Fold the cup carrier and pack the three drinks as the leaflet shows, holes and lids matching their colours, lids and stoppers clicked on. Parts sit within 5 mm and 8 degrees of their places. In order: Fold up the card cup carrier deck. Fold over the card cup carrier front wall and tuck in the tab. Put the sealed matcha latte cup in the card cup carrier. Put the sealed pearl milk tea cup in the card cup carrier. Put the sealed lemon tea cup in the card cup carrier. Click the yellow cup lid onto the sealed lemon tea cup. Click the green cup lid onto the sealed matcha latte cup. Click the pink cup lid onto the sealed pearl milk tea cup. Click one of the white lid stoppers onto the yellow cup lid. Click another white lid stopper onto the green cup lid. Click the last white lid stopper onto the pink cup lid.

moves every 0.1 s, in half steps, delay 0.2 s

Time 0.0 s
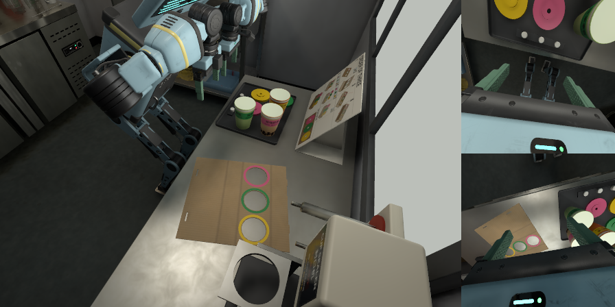C550 R484621420500600500537500593110e435585365 L501641490500600500464500407110e531599559

hold
B500499499
B501496497
B502493495
B503489492
B504485490
B505481487
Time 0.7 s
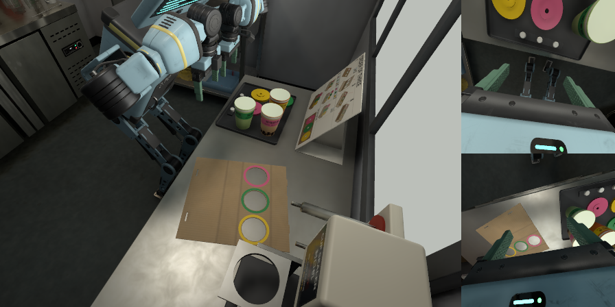C550 R484621418500600500538500593110e433585364 L500641488500600500463499407110e532599557

B506478485
B507476482
B507473480
B508470479
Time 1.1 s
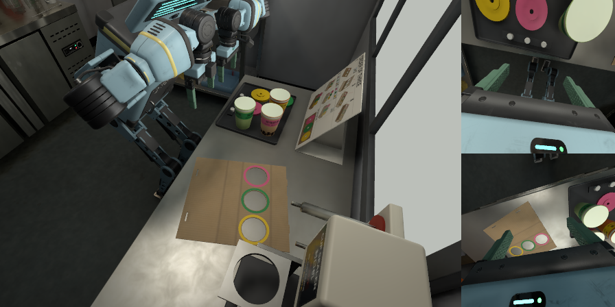C550 R479621407500600500541500591110e427585355 L499641477500600500459499409110e533599544

B509468478
B509466476
B509464474
B509463473
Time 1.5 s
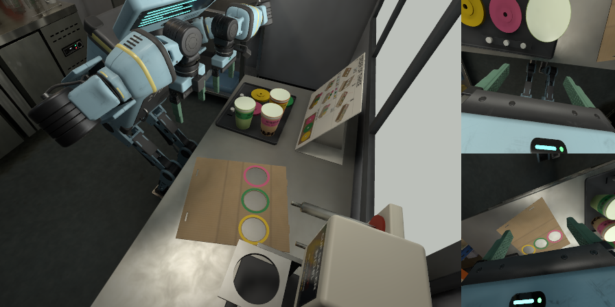C550 R472621390500600500547500588110e416585341 L496641458500600500454500411110e534599523

B510462473
B510461473
B510461473
B510462472
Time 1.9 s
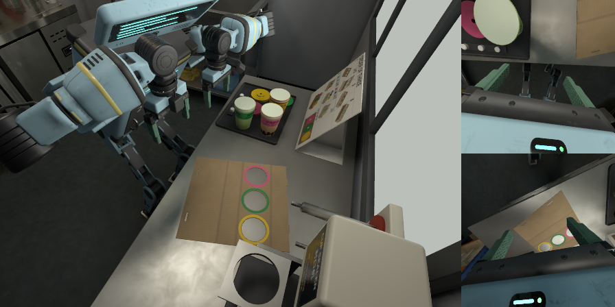C550 R462621371500600500553500585110e401585324 L490641437500600500447500415110e533599496

B510462473
B509463474
B509464475
B509466475
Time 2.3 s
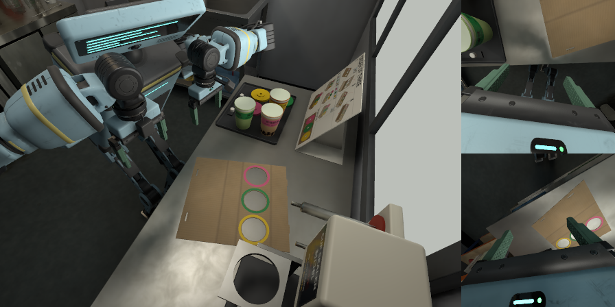C550 R448621350500600500560500580110e384585308 L482641413500600500440500420110e530599469

B508468476
B508470478
B507472481
B507475483
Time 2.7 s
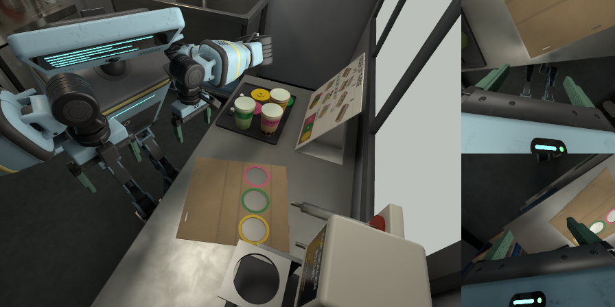C550 R434621332500600500566500575110e367585296 L473641392500600500434500424110e525599444

B506478485
B505482487
B504485489
B503489491
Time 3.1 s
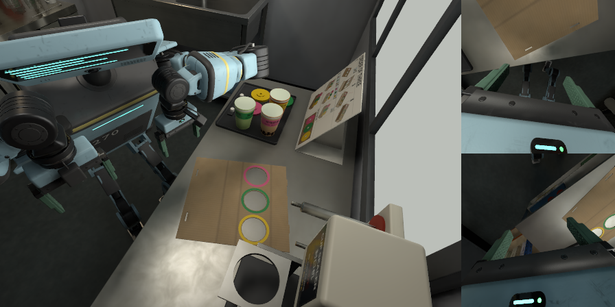C550 R423621318500600500570500571110e355585287 L465641377500600500430500428110e520599427

B502492494
hold
hold
hold
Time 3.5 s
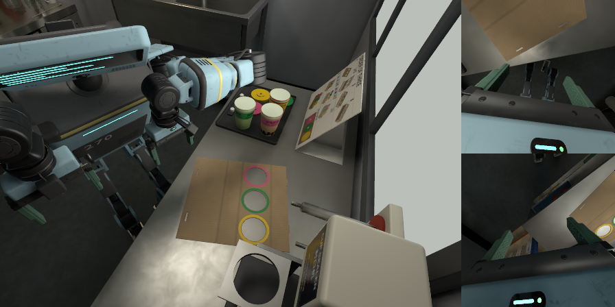C550 R417621312500600500572500569110e348585283 L461641369500600500428500431110e517599418

hold
hold
hold
hold
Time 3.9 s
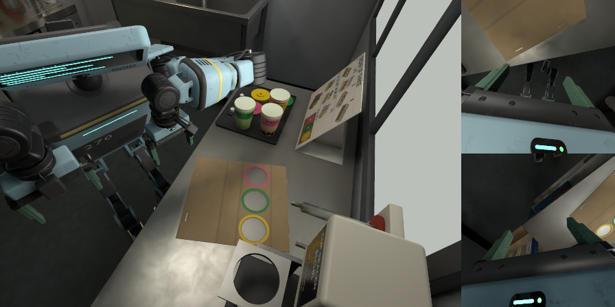C550 R417621312500600500572500569110e348585283 L461641369500600500428500431110e517599418

hold
R518514505508506502465 L514506495500496500460
R536528510516514505500 L529512487500492500460
R554540512522520507500 L545520482500488500460
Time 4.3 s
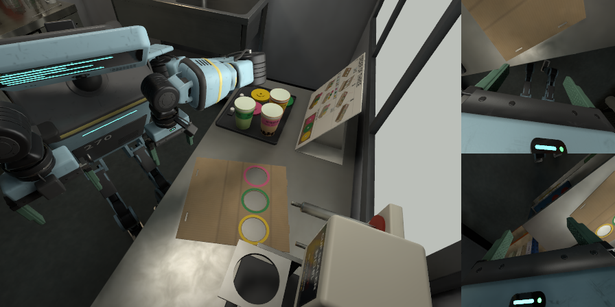C550 R417621312500600500573500569110e348585283 L461641368500600500428500431110e517599418

R561546515526524507500 L557526476500484500460
R565550515528526505500 L565530473500482500473
R565550515528526505500e548526496 L571532471500480498500
R565550517528524507500 L573534471500478498500
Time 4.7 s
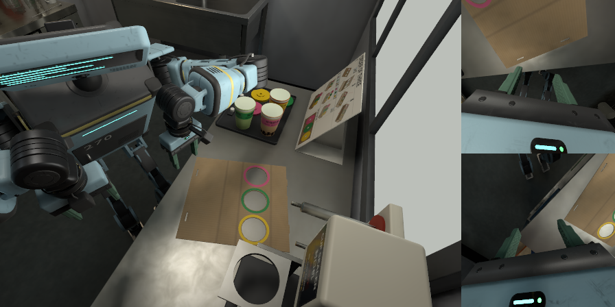C550 R429630315496598518583493555075e358589281 L471645364499600500436500423056e519603421

R565550517526524507500 L573534469498478498500e507518514
R565550515526526505500 L571536469498480500500e506516510
R563548515528526505500 L571536471500480500500
R563550515528524507500 L571536471500480498500
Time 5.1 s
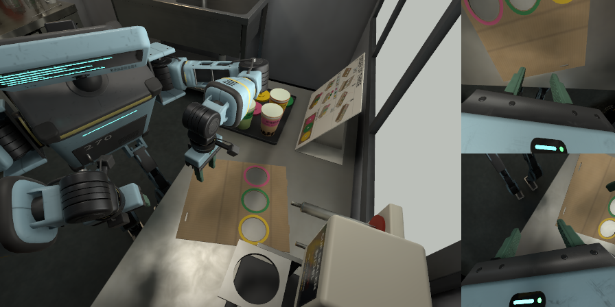C550 R441640318496593536591489539075e369596281 L485652358500600500447500415050e521609424

R565550515528524507500 L571538471500478498500
R565550515528526505500 L569538469498478498500
R565550515528526505500 L569540471498480498500
R564552513526526507500 L567542471500480498500
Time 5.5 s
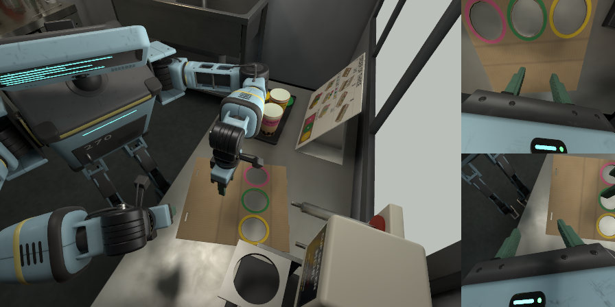C550 R457652321500582557598488516075e380607281 L503661351499600500463500407050e522613424

R564552513526524507500 L565544473500480500500
R562552513528524505500e539554518 L561546475500480500500
R560554511528526505500e531554517 L557548476498480498500
R552558508526526505500 L541548482498484498500
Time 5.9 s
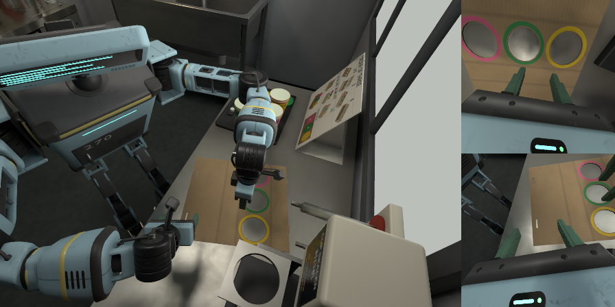C550 R471664324508569572600493495075e389619284 L517670344499600500478500402050e521618421

R542560508524522507500 L524544489500488498500e496514490
R526546505514514503500 L510532494
R510534502506506500500 L502522498
R502516500 L498512500
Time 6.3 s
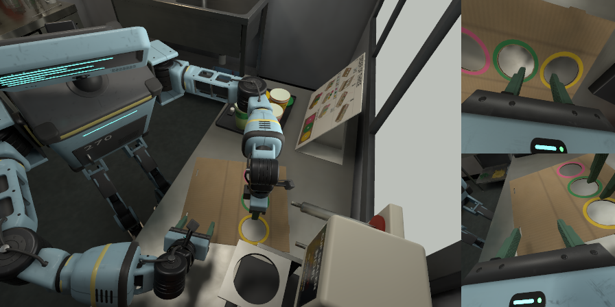C550 R481676326519555581597500478075e395632288 L525680341500600500489500401050e520622417

R500506500
hold
hold
hold
R498516492 L502504498498498500500
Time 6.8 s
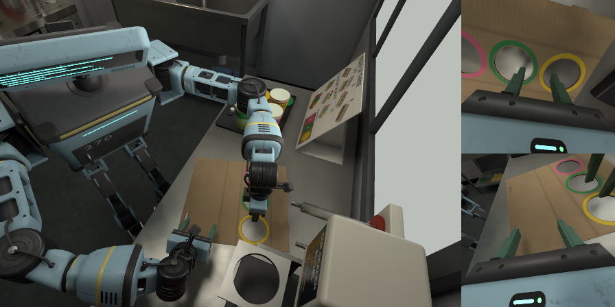C550 R482680327520554582597500476075e396636289 L525683341500600500489500401050e520624417

R499530486 L502510496
R500532490 L502516498
R500524498 L500520500
R500524502 L500518500
